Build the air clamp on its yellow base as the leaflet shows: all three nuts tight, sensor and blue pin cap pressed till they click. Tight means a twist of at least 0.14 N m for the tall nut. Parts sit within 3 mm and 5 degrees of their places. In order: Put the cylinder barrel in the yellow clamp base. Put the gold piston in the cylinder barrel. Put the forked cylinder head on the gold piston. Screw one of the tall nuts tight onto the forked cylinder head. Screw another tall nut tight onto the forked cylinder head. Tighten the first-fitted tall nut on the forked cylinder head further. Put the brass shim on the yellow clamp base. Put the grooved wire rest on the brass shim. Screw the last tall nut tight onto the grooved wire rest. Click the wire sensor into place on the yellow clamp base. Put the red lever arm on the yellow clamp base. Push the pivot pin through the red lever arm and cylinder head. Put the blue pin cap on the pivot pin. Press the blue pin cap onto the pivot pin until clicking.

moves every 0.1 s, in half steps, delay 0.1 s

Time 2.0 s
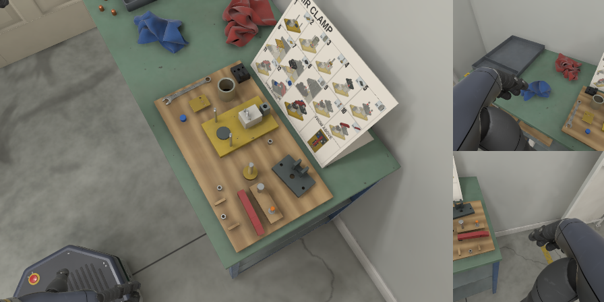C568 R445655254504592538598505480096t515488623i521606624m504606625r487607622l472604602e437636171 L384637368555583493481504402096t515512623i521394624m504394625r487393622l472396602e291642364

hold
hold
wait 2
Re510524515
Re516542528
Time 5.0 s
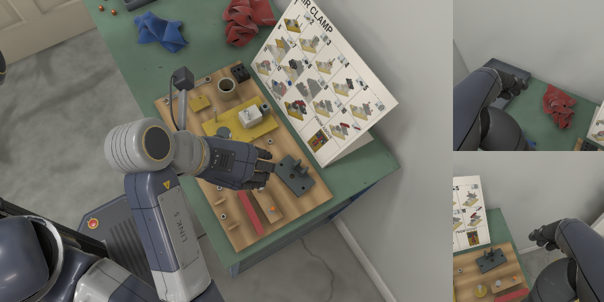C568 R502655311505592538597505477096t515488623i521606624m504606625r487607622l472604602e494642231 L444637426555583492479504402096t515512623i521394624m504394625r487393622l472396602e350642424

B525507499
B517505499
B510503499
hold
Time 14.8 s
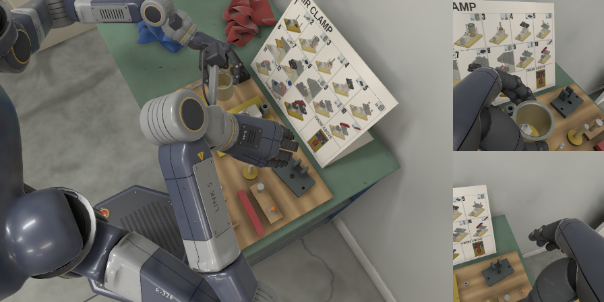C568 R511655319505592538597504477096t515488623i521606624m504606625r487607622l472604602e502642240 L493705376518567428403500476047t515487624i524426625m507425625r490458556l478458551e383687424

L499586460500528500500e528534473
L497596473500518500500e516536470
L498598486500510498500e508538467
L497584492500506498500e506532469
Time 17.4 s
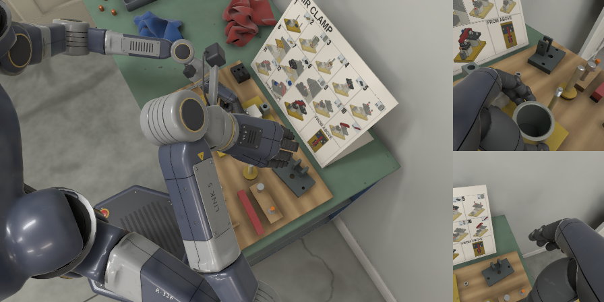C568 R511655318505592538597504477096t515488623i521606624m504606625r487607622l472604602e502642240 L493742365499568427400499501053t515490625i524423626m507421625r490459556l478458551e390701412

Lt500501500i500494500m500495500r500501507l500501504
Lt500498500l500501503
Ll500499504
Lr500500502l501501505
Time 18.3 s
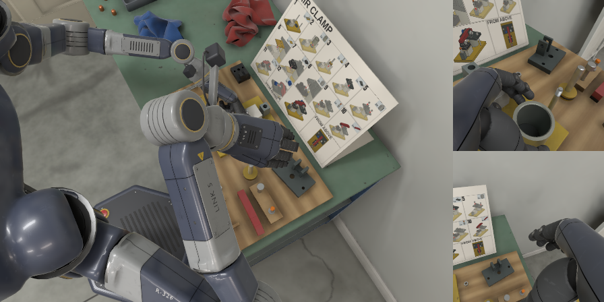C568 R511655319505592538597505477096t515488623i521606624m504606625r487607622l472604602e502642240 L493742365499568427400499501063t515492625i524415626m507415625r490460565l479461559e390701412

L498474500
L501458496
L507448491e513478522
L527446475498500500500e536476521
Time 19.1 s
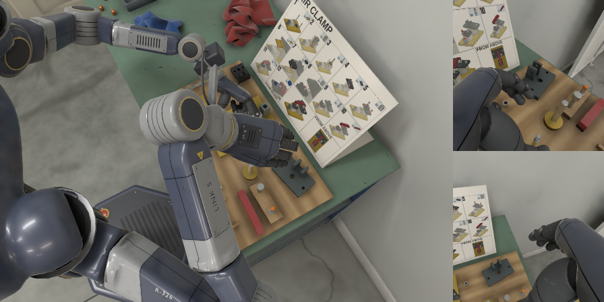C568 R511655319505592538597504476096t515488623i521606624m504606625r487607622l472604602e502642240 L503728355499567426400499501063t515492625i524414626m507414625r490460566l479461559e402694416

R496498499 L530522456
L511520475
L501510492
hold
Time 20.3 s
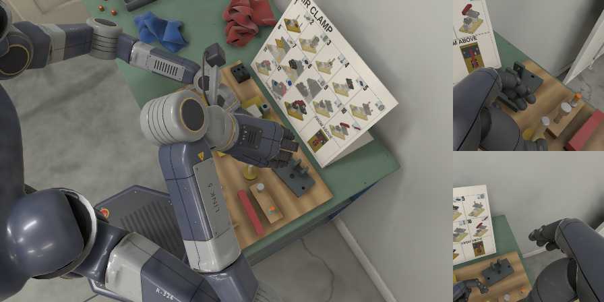C568 R511655318505592538597505477096t515488623i521606624m504606625r487607622l472604602e502642240 L512738338501566425400500499044t515483625i524424626m507425625r490460566l479461559e413697407

L497516477t501491498i499505499m499505499r500499498l500500499
L497508490t500501500i500502500m499500500r500499500l500500501
Lt500493499i500506499m500504499r500500499l500500499
Lt500501500i500501500m500500501r500500501l500500501
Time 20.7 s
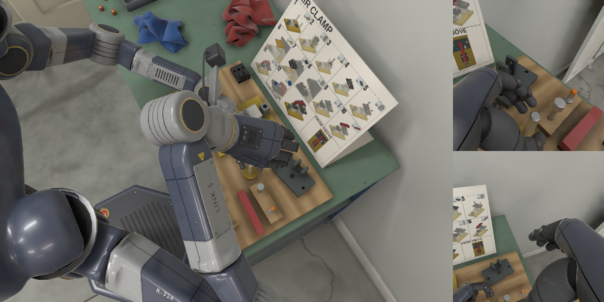C568 R511655318505592538597505477096t515488623i521606624m504606625r487607622l472604602e502642240 L512741334501566425400500499034t515478624i523428625m506429625r490459565l479461559e414699404

Lt500494499i500503499m500503499r499500500l500500499
Lt500498501i500503501m500503501r500500501l500500501
Lm500504500
Lt500498501i500503501m500504501
Lt500495500i500506500m500505500
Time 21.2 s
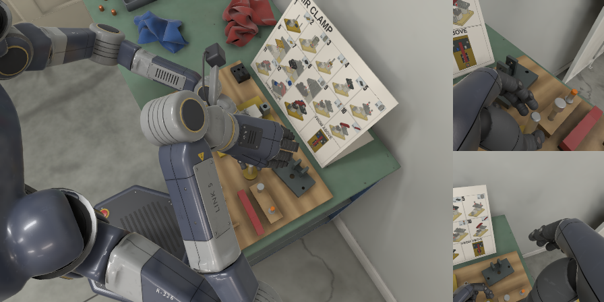C568 R511655318505592538597505477096t515488623i521606624m504606625r487607622l472604602e502642240 L512741334501566425400500499026t515474625i524433626m506433625r490460566l478461560e414699404

Lt500494500i500507500m500505500
Lt500495500i500507500m500505500
Lt500495500i500507500m500505500
Lt500495500i500507499m500505500
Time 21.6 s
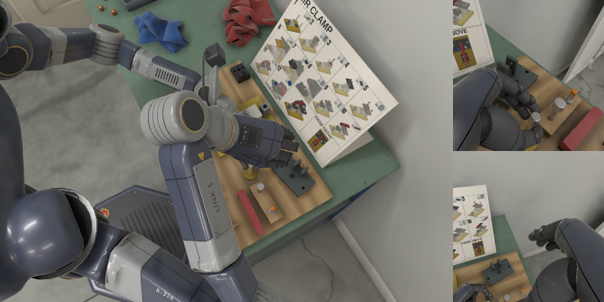C568 R511655318505592538597505477096t515488623i521606624m504606625r487607622l472604602e502642240 L512741334501566425400500499014t515468625i524440626m506439625r490460566l478461560e414699404

Lt500500499i500507500m500505500
Li500502499m500505500
Lt500493498i499504498m500502499
Lt501485496i498505497m500503497r500500498l501500498
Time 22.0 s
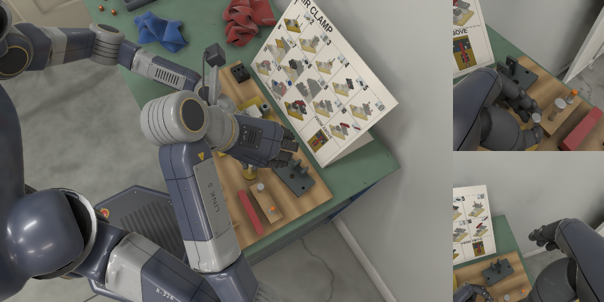C568 R511655318505592538597505477096t515488623i521606624m504606625r487607622l472604602e502642240 L512741334501566425400500499010t515469624i524445626m506443626r490460566l478461560e414699404

Lt502479494i498507497m500505496r500500497
Lt502480494i498509497m500507497l501500497
Lm499508497r500500497l501500497
Lt501483494i498510496r500500497
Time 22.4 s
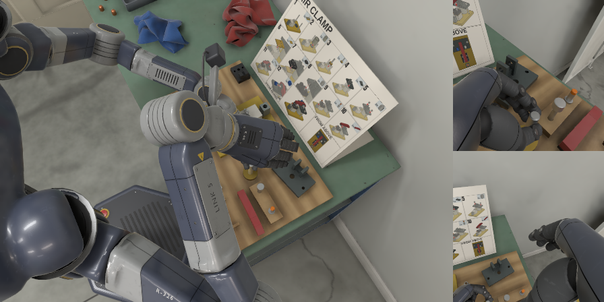C568 R511655318505592538597505477096t515488623i521606624m504606625r487607622l472604602e502642240 L512741334501566425400500499007t516465624i524444626m507442625r490460563l479461557e414699404

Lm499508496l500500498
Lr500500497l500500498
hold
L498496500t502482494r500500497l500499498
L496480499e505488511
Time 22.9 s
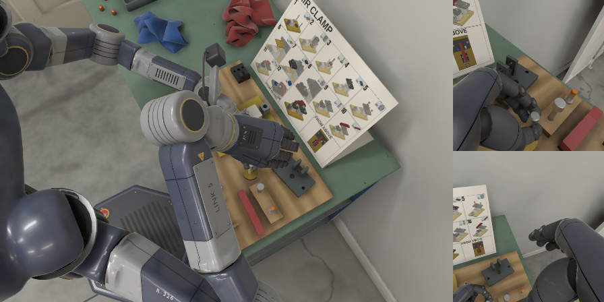C568 R511655318505592538597505477096t515488623i521606624m504606625r487607622l472604602e502642240 L512741334501566425400500499007t515465624i524445625m506443625r491460560l479461554e414699404

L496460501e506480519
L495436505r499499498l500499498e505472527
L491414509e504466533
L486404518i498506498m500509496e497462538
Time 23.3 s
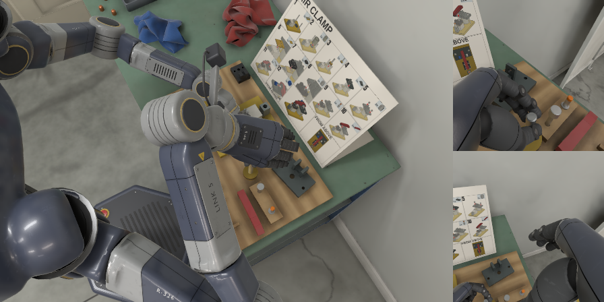C568 R511655318505592538597505477096t515488623i521606624m504606625r487607622l472604602e503642240 L511733334501566425400500499005t515464624i524447625m506442625r490460558l479460552e414695408

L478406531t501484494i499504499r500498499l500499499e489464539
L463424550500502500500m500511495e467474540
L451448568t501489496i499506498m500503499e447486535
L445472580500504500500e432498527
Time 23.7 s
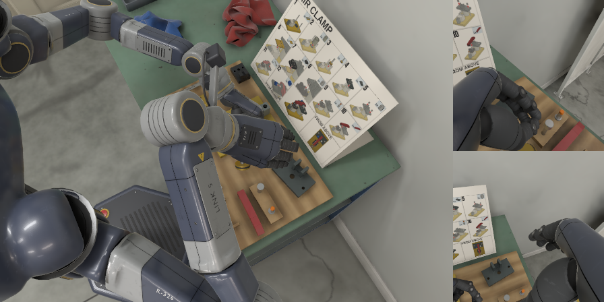C568 R511655318505592538597505477096t515488623i521606624m504606625r487607622l472604602e502642240 L507714342501566425400501499000t516457622i523448625m506449622r490458556l478458551e411688417

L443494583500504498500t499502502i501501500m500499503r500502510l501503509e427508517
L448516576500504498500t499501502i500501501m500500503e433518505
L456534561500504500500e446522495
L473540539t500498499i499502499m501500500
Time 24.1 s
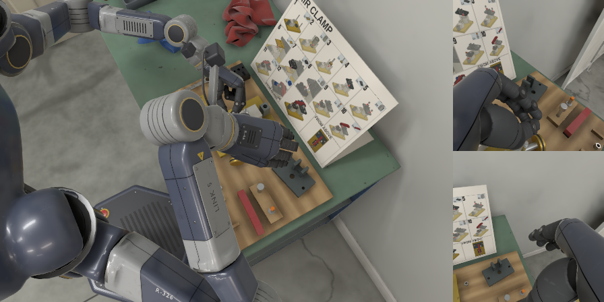C568 R511655319505592538597505477096t515488623i521606624m504606625r487607622l472604602e502642240 L495712359501567426400502501000t515459624i524448625m506448624r490460563l479461557e395689422

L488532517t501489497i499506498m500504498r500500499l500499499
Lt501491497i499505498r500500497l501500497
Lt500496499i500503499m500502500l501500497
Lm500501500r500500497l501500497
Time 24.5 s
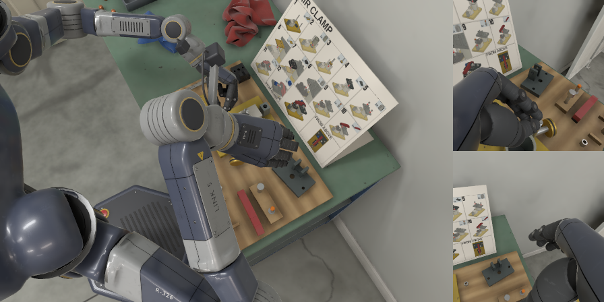C568 R511655319505592538597505477096t515488623i521606624m504606625r487607622l472604602e502642240 L492719365500566425400501502000t515457624i524449626m506449625r490460564l479461558e390693420

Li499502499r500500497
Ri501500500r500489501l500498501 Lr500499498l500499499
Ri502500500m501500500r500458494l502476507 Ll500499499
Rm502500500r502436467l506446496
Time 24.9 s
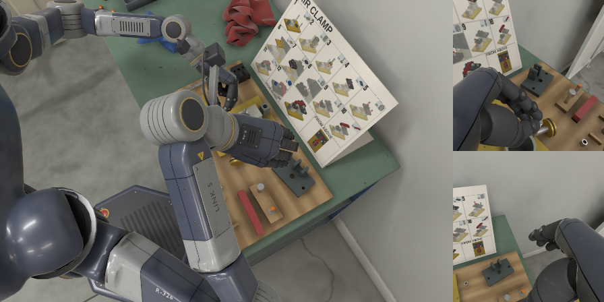C568 R511655319505592538597504477096t515488623i521606624m504606625r487605622l472604602e502642240 L492718365499567425400501502000t515458624i524449625m507449625r490460561l479461555e390693420

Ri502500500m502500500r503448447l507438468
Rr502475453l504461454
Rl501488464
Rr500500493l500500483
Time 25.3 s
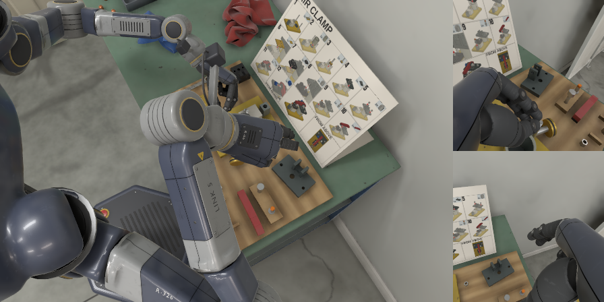C568 R511655319505592538597505477096t515488623i524605624m506606625r490540574l478538578e502642240 L492718365499567425400501502000t515458624i524449625m507449625r490459561l479460555e390693420

Rt500501500i500499500m500499500r500500497l501500495
R496510503t500509501i500488501m500491500l501500497e499498494 L499488504498500498500t500499500i500500499m500499500l500500501
R495528509t500511501i500485501m500488500l501500498e495490493 L504472513497500496500t500508501i501491501m500490501r500500502l500500502
R491552519496496499500t500515501i500487500m500488500e493478491 L511456522495500495500t500517500i502483500m501482500r500502503l500500503
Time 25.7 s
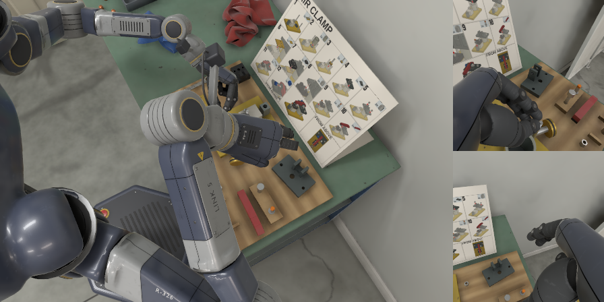C568 R511656319505592538597505477096t515490623i524602625m506604625r490540567l479539561e502642240 L492718365500566425400502502000t515458624i524449625m507449625r490459561l479460555e390693420

R490574529492494501500t500513500i500489500m500488500e495462495 L514444528493500493500t500519500i500481500m500482500r500502504l500500503
R490588533488492500500t500513500i500488500m500488500e504474513 L514440530491500493500r500501503
R489594537486488502500t500514500i500487500m500488500e514498534 L514438530491500493500
R489596539484486502500t500513500i500488500m500488500 L516440528493500493500r500499501l500501501
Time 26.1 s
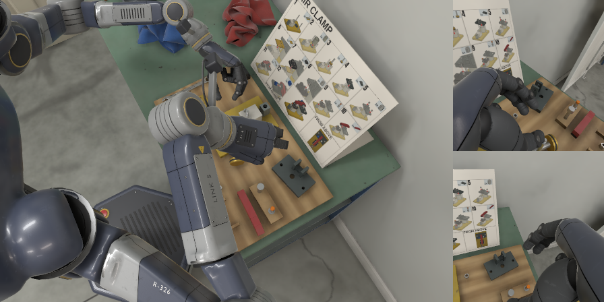C568 R509671325503594533598503480064t515507624i524584625m506588625r490540566l479539560e502636240 L496706371503562422400506501030t515476625i524430625m507430625r490461565l479460558e392690422

R489594539482486502500t500511500i500488500m500488500 L516440528493500491500
R487594539482484502500t500509500i500495500m500488500e520530561 L513448524493500493500
R487594539482484502500t500508500i500495500m500495500e516530565 L508460517495500495500
R487596537482484502500t500502500i500497500m500495500e513530568 L503476510
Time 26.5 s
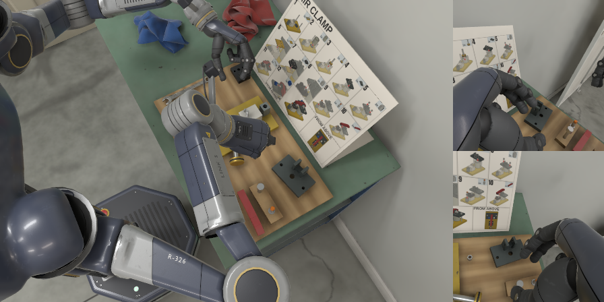C568 R507693333498598519600504491036t515521624i524570625m506573625r490540566l479539560e506642252 L500693377506557418401512501034t515478624i524429625m507429625r490460566l478461559e395686423

R487596537480484501500t500503500m500497500e507536568 L501490504498500498500
R489594535482486502500t501508498i499495499m500494498r500501499l500500499e501550567
R490596533482486502500t500501500i500499500m500499500r500501500l500501500
R488596529484486500500t500508498i499496499m500496499r500501499l500500499
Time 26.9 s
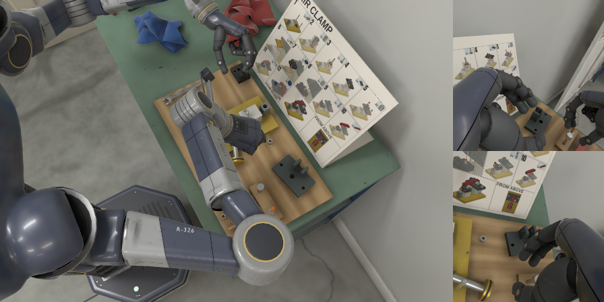C568 R505715341495600504600505502026t515526624i524567625m506567625r490540566l479539559e508650266 L501690379507556418401514501034t515478624i524429625m507429625r490460566l478461559e396686424

R488592527486488500500t499497501i500502501m500501501r500500501l500500501
R491576519490492501500i500502500e493530541
R495554509496496499500
R496530503498498500500
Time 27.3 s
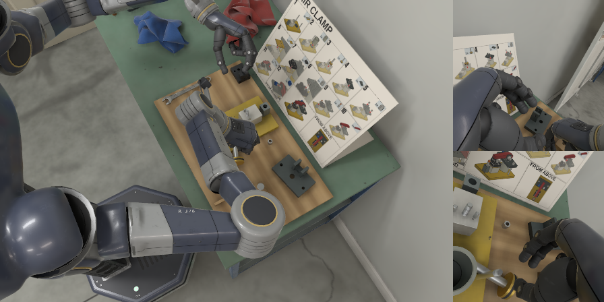C568 R503735347494599492599507511023t515528624i523566625m506566625r490540566l478539560e507660278 L501690379507556418401514501034t515478624i524429625m507429625r490460566l478461559e396686424

hold
L497498496
hold
hold
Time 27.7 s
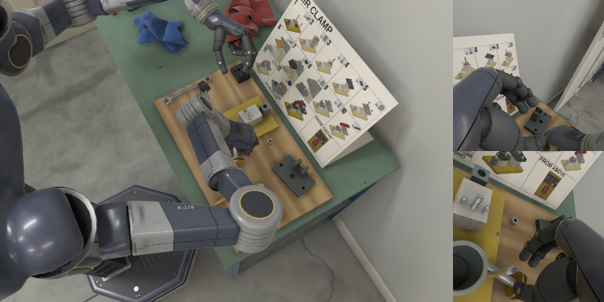C568 R502739347494599490599507512026t515527624i523567625m506567625r490540566l478539560e506662280 L500690379507556418401514501034t515478624i524429625m507429625r490460566l478461559e396686424

hold
hold
R499498496 L498500498
hold
R498498498
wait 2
R500510498505500505500
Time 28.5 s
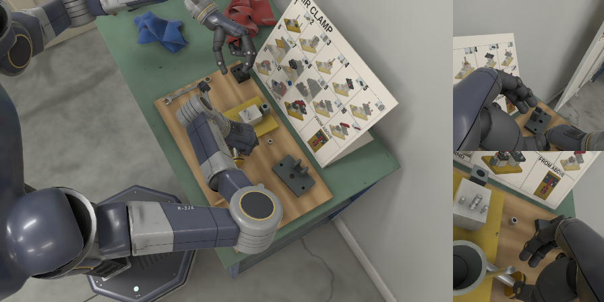C568 R502739347494599491599507512026t515527624i523567625m506567625r490540566l478539560e506662279 L500690379507556418401514501034t515478624i524429625m507429625r490460566l478461559e395686424

R502524498511502509500
R500532498511502509500
R500534498511500509500
R496536499
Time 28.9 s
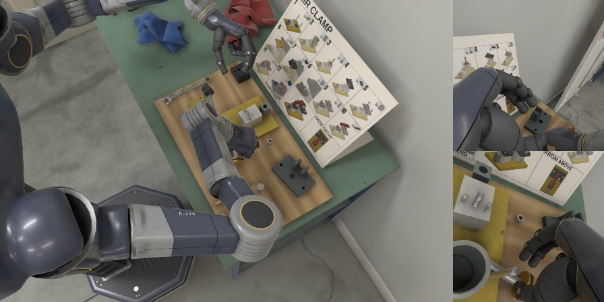C568 R502744348489599496599512511026t515527624i523567625m506567625r490540566l478539560e506665276 L500690379507556417401514501034t515478624i524429625m507429625r490460566l478461559e395686424

R494534499e496514503
R494528499 L498500498
R496520497
R496510497
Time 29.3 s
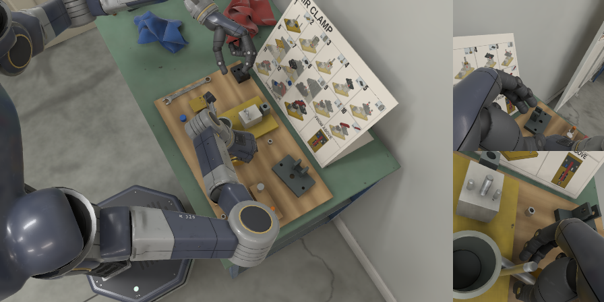C568 R502751348486599499598514512026t515527624i523567625m506567625r490540566l478539560e505669275 L500690379507556418401514501034t515478624i524429625m507429625r490460566l478461559e396686424

R498502498
hold
L498498498
Rt500505500i500497500m500496500
Rt500506500i500496500m500495500
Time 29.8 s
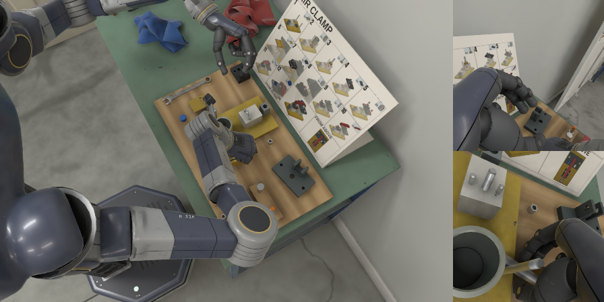C568 R502753348486599499598514512026t515527624i523567625m506567625r490540566l478539560e504670275 L500691378507556417401514501034t515478624i524429625m507429625r490460566l478461559e396686424

Rm500495500
Rt500505500i500496500m500495500
Rt501500500i500496500m500495500
Rt500499500i500496500m500495500
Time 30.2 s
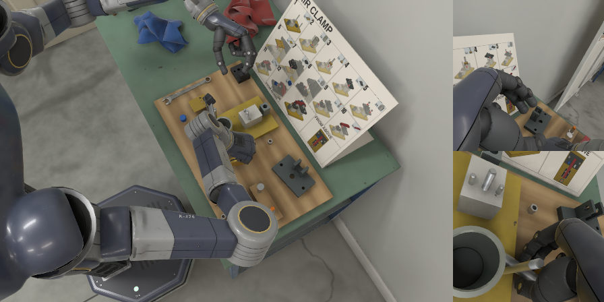C568 R502753348486599499598514512014t515533625i523563625m506561625r490540566l478539560e504670275 L500691378507556417401514501034t515478624i524429625m507429625r490460566l478461559e396686424

Ri500496500m500495500
Ri500496500m500500499
Ri500496500
Ri500496500
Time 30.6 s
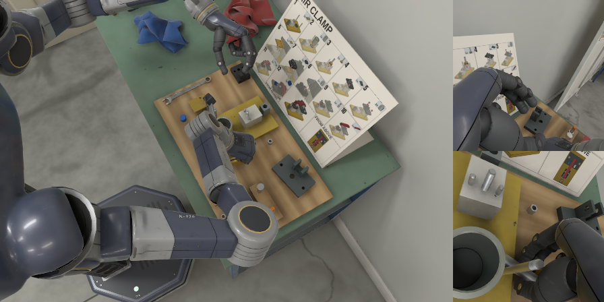C568 R502753348486599499598514512012t515531625i523558625m506558625r490540566l478539560e504670275 L501691379507556418401514501034t515478624i524429625m507429625r490460566l478461559e396686424

Rt500502500i500499500
Rt501512496i499496498m500495498r500500498l501500499
Rt502523492i498491496m500490496r500500497l501500497
Rt503529488i497487494m499487494
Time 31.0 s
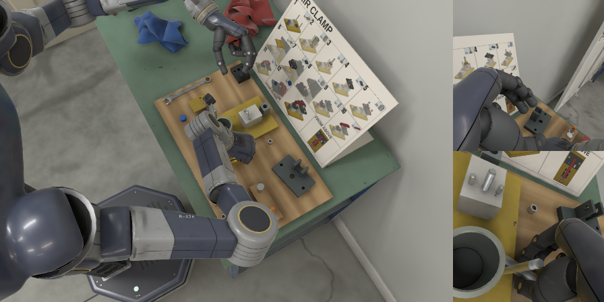C568 R502753348486599499598514512009t515533624i523557625m506558624r490540566l479539560e504670275 L500691378507556418401514501034t515478624i524429625m507429625r490460566l478461559e396686424

Rt503526489i497486494r500500497l501500497
Rr500500497l501500497
hold
Rt503524490r500500497l500500498
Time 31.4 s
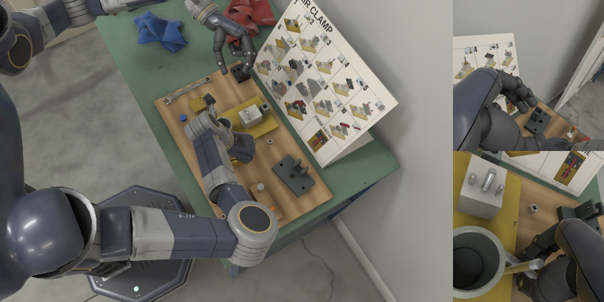C568 R502753348486599499598514512006t515535623i522557625m505557624r490540562l479539556e504670275 L501691379507556417401514501034t515478624i524429625m507429625r490460566l478461559e396686424

Rr500500497l500500498
R498494498
R503476496502500500500r500501497l500501498
R507456495506498503500
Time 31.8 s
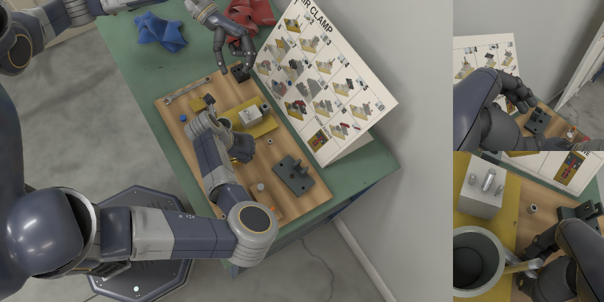C568 R502752348486599499598514512003t515537623i522554624m505556624r490540559l479539553e504670275 L501691379507556417401514501034t515478624i524429625m507429625r490460566l478461559e396686424

R508440487519492509500t502514494i500493498m501493497l500501498e511468435
R509432481534486515500t503515493i499492497r500501499l500501499e504466394
R509436477542482520500t500494504i502502502m501504504r500500509l500499508e488480375
R507450479542482520500t499496504i501499502m500501504e477486380
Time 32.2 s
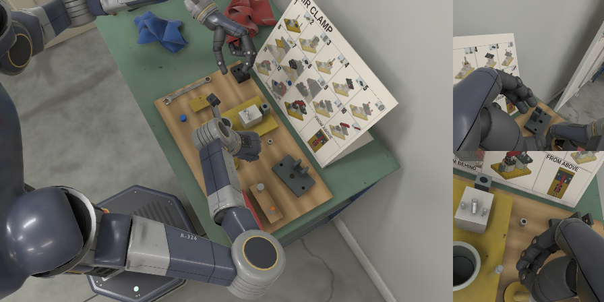C568 R503739346478596516596518522000t516544621i523552624m506550622r490541557l478541552e506664261 L500690379507556417401514501034t515478624i524429625m507429625r490460566l478461559e396686424

R506468483542482518500t499497503m500500503
R504482486540482517500t500501500i500498499m500500501
R501492492525490511500t501514495i498492497m499493497r500500499l501500499 L498500500
Rt502524490i497488495m499489494r500500497l501500497
